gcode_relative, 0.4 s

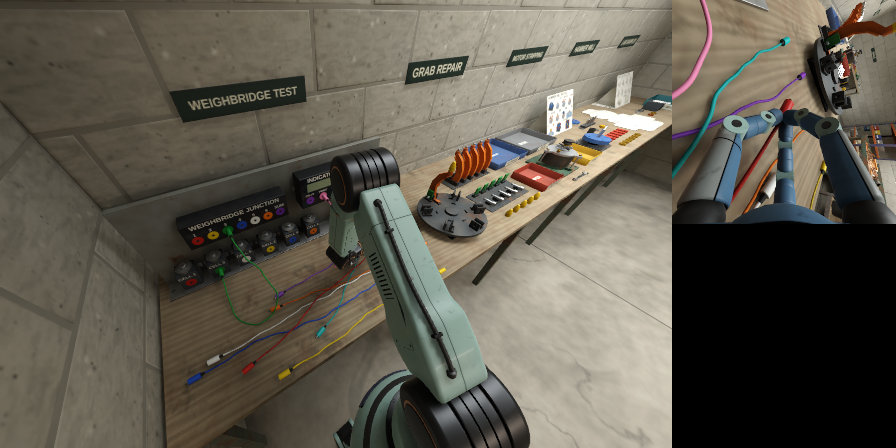R 465 -298 907, 23 -88 -43, -79 -42 44, 3, tips 0 -10 146, 6 3 146, -8 7 147. Base. Camera 40 167 1567, 62 -38 -69, -52 -85 0

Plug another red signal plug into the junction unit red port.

G91 G1 X-23.4 Y24.5 Z33.6 A0.7 B0.2 C-0.5 S0.0
